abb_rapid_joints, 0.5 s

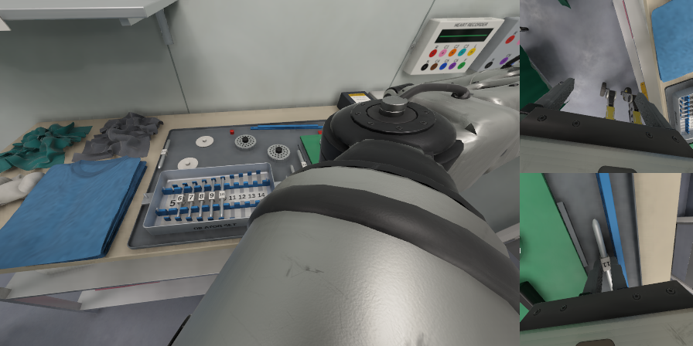R joints 81 131 -114 79 -88 61 3, -35 -703 28, -14 -10 -99, -80 -57 17, 16. L joints 105 46 -90 85 -80 101 -140, 492 254 256, 0 0 -100, 0 -100 0, 110. Torso joints 415. Base. Head -60 48. Camera 79 -68 466, 34 -58 -74, -87 -50 0
T_ROB_R: MoveAbsJ [80.7,130.8,-114.1,78.9,-88.0,61.2,3.3], vmax, fine, tool0;
T_ROB_R: g_MoveTo 15.7;
T_ROB_L: MoveAbsJ [104.9,45.8,-90.2,85.3,-80.4,101.2,-139.6], vmax, fine, tool0;
T_ROB_L: g_MoveTo 110.0;
Set_torso [414.5];
Set_base [0.0,0.0,0.0];
Set_head [-60.0,47.9];

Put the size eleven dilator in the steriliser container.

T_ROB_R: MoveAbsJ [76.1,134.4,-104.7,83.0,-87.1,67.2,2.3], vmax, fine, tool0;
T_ROB_R: g_MoveTo 13.5;
Set_base [0.0,0.1,0.0];
